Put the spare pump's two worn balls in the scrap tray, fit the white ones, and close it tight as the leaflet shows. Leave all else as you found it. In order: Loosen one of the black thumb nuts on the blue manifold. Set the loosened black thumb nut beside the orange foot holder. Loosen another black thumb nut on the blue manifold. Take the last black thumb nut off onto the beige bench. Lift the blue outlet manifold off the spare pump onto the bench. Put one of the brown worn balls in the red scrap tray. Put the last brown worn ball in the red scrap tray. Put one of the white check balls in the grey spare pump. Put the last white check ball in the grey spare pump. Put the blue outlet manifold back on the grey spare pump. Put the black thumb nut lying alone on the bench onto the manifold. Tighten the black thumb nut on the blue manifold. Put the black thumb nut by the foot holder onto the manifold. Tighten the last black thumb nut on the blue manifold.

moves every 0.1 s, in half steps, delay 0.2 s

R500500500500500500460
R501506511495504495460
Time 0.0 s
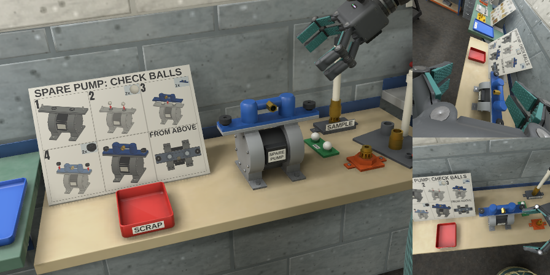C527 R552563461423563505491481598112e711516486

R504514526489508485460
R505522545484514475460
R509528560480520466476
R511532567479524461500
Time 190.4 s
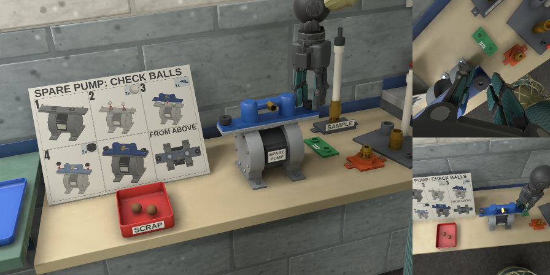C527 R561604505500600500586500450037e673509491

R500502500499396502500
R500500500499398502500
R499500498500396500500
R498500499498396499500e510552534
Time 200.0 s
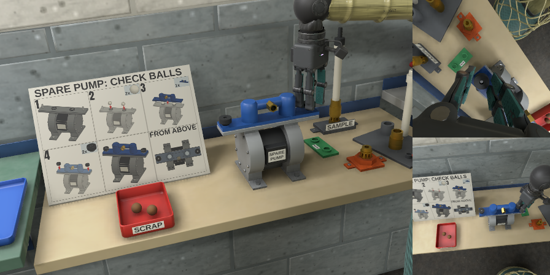C527 R561604505500600500431500428036e679561518

hold
hold
hold
R500500500500528500500
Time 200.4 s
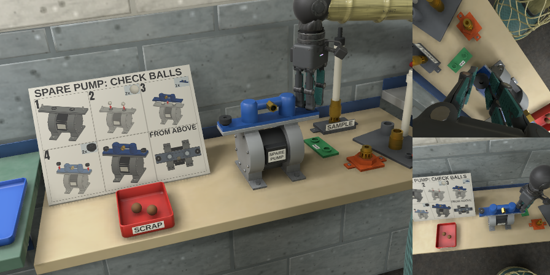C527 R561604505500600500431500428028e679561518

R500500500500568500500e503482495
R500500500501594498500
R500500500501602498500
R500500500501602498500e503470490
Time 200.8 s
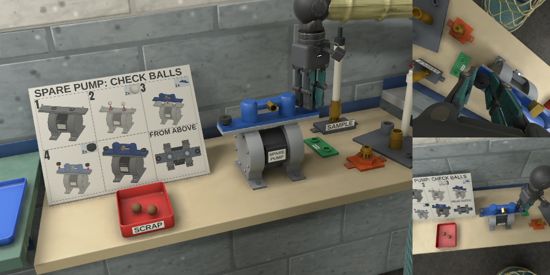C527 R561604505500600500407500463028e679557517

R500500500501602498500
R500500500501602498500
R500500500501604498500
R500500500501606498500e497464487
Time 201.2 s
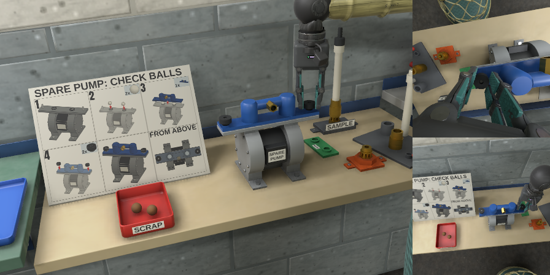C527 R561604505499600500408499538028e680550515

R500500500501606498500
R500500500501608498500
R500500500501608498500
R500500500501608498500e494462482
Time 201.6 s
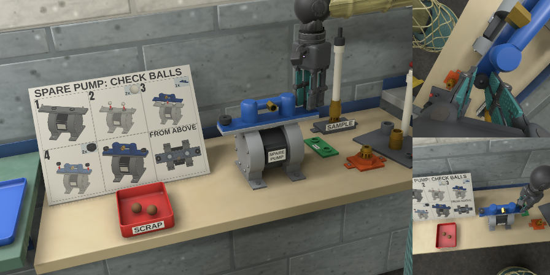C527 R561604505499600500464500593028e680541511

R500500500501606498500
R500500500501606498500
R500500500501608498500
R500500500501608498500
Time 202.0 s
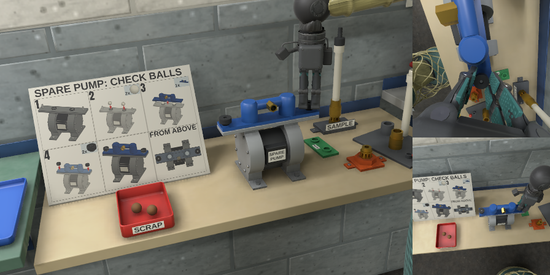C527 R561604505500600500542500591028e680533507

R500500500501606498500
R500500500501606498500e491456473
R499500502501608498500
R501500502501606498500
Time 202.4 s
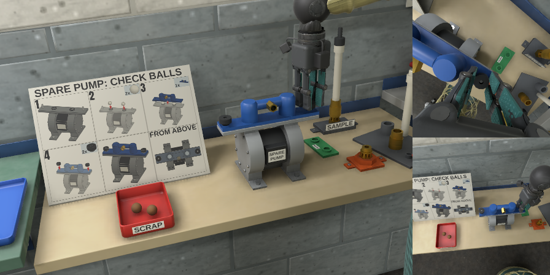C527 R561604505499600500595501532028e678522501

R501500502501606498500
R501500502501604498500
R501500502501594496500
R501500502501582496500e478458467
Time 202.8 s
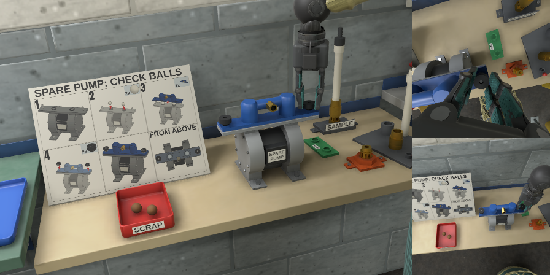C527 R561604505499600499589501454028e675511493

R501500502502570499500
R502500501502558499500
R501500502501548498500
R501500502501534498500
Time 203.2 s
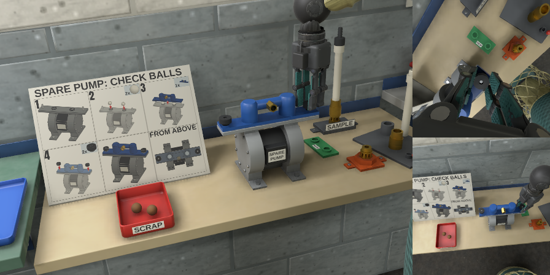C527 R561604505499600500555500417029e671504487

R501500502501518498500
hold
hold
R501500502502518501500
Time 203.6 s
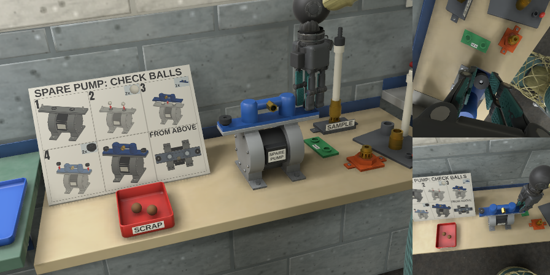C527 R561604505500600500542500409028e669501485

R501500502502530501500
R501500502501524498500
hold
hold
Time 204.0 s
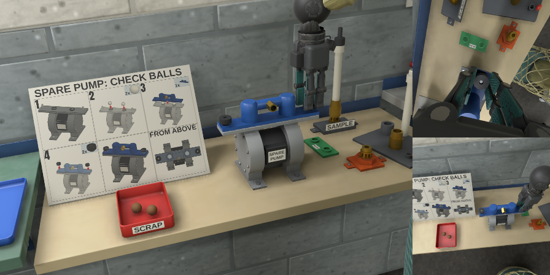C527 R561604505500600500530500405028e668499483

R501500502500504500510
R501500502500504500508
hold
hold
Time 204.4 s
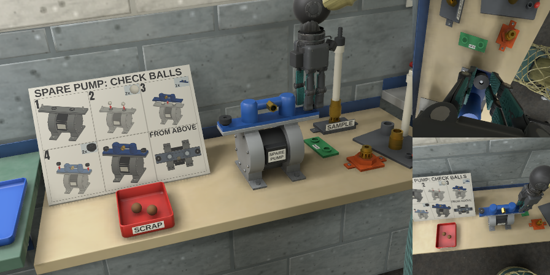C527 R561604505500600500529500404037e668499483

R499496498
R500476500
R500454500
R501436496503492503500
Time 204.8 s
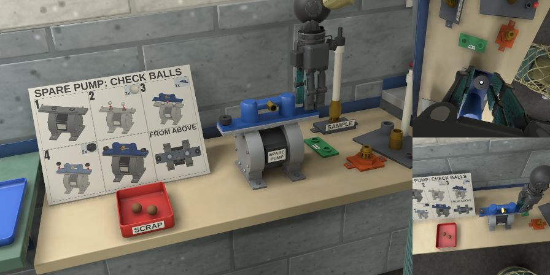C527 R561602505500600500528500404037e669499482

R504432493507482504540e538488483
R509440490511472507540
R512454487514464510540
R512462487518460511537
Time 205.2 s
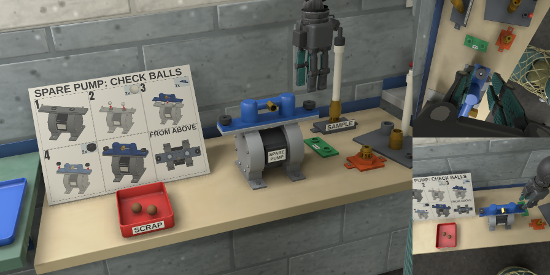C527 R562589504496600505539506408053e676496478

R512466485518458509500
R512470487518458509500
R514470487521460507500
R514468485523462506500
